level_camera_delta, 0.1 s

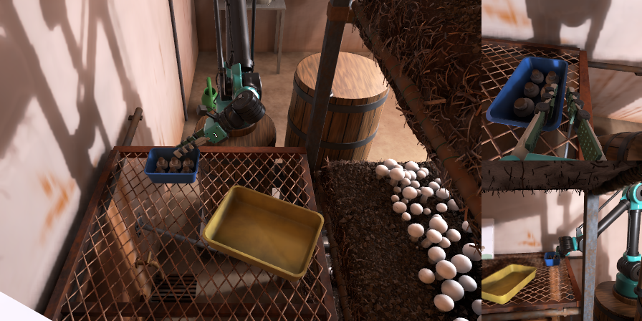R -184 731 806, -82 56 -9, -1 14 99, 20. Camera 1714, 0 70 72, 100 0 0

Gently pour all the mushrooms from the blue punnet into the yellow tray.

R498507499500500500480
